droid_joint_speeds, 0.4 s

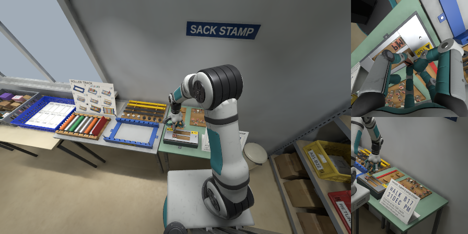R joints -19 31 109 5 47 26, 504 170 126, -14 3 -99, 97 -20 -14, 16, tips 0 -23 147, 26 -9 109, 7 10 147, -7 11 146, -26 -8 108. Torso joints 731. Base. Camera 18 185 851, 62 -2 -78, -3 -100 0

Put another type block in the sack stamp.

[0.02, 0.09, 0.01, 0.08, -0.09, -0.03, 0.99, 0.000, 0.000, 0.000, 0.000, 0.000, 0.000, 0.000, 0.000, 0.000, 0.000, 0.000, 0.000, 0.000, 0.000, 0.000, 0.000, 0.000, 0.000, 0.000]
